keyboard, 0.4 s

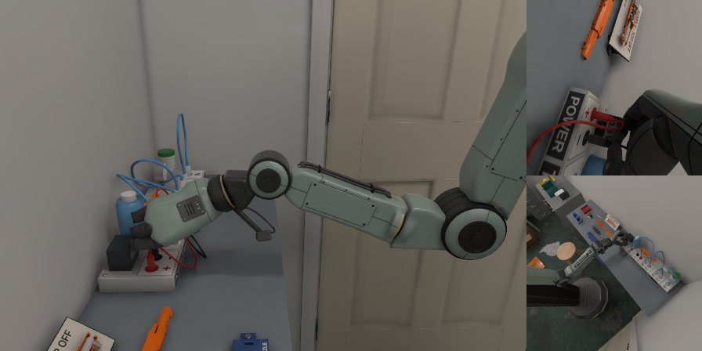R -215 393 687, -66 50 56, -65 -1 -76, 0, tips 23 48 128, 25 63 130, 8 52 83, -13 48 74. Base. Camera 467, 0 37 93, 100 0 0

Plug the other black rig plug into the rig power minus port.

> f13 thumb 2 8 -6 index 2 -8 -6 middle 0 0 -4 ring 0 2 -5
